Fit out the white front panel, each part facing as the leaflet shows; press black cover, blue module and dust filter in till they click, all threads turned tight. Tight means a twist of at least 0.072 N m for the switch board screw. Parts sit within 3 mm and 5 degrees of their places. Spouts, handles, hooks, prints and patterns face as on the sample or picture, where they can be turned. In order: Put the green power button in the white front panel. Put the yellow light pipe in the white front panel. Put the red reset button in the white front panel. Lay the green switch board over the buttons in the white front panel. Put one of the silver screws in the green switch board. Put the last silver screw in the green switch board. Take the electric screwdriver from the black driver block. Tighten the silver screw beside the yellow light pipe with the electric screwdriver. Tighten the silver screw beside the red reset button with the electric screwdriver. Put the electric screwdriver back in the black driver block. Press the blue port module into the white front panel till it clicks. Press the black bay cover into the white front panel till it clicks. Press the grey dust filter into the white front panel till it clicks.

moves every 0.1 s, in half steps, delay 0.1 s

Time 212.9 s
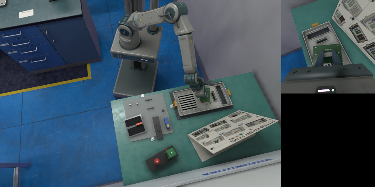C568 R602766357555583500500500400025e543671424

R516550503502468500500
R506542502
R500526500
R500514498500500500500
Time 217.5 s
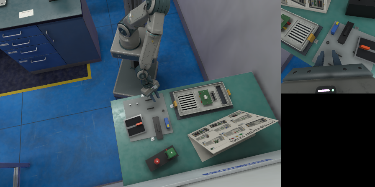C568 R515767349535583457423500436026e516649423

R379506491500536500500
R383506493500536502500
R387510493500538502500
R397518494500538500500
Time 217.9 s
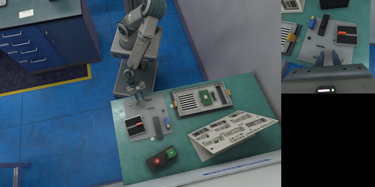C568 R490768347523583449409500459026e512650417

R424538494500534500500e511538453
R450554497500526500500
R478556499500514502500
R492546500
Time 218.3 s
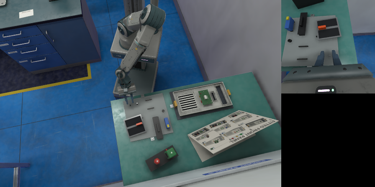C568 R476776346511583446402500480026e514659407

R500528500
R502514500
R500504500
hold
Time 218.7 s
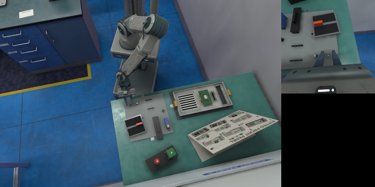C568 R476782346510583446402499480026e516663404

hold
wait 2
R502508498500502498500
R504518498
R504518498
